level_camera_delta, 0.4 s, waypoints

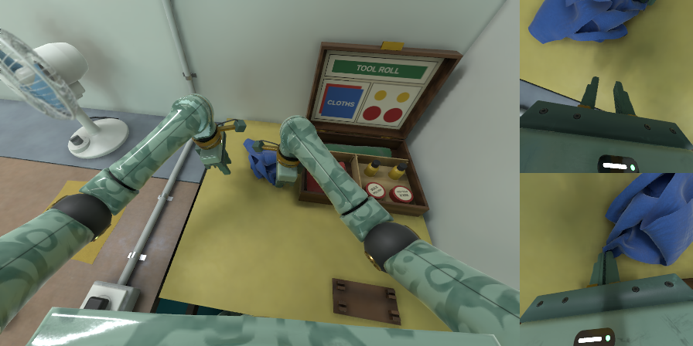R 60 534 345, -12 99 2, 6 -1 100, 2. L -100 490 377, 21 97 7, 3 6 -100, 28. Base. Head 3 54. Camera 1328, 0 81 58, 100 0 0

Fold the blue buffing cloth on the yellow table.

R500481497500501500503 L500500500500500500501 B500500500 E501500
